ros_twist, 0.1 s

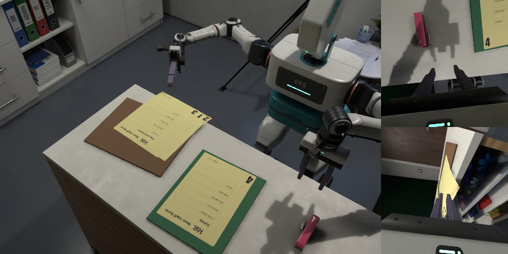R 374 -477 38, 84 52 -17, -15 -9 -98, 12. L 489 229 78, 7 0 -100, 5 -100 1, 60. Base. Camera 1230 355 1026, -52 -44 -73, -63 77 -1

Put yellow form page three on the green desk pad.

right_twist: {linear: {x: 0.006, y: -0.157, z: -0.135}, angular: {x: 0.33, y: -0.55, z: -0.01}}
right_gripper: {position: 0.030}
left_twist: {linear: {x: 0.000, y: 0.000, z: 0.000}, angular: {x: 0.00, y: 0.00, z: 0.00}}
left_gripper: {position: 0.060}
cmd_vel: {linear: {x: 0.000, y: 0.000}, angular: {z: 0.00}}
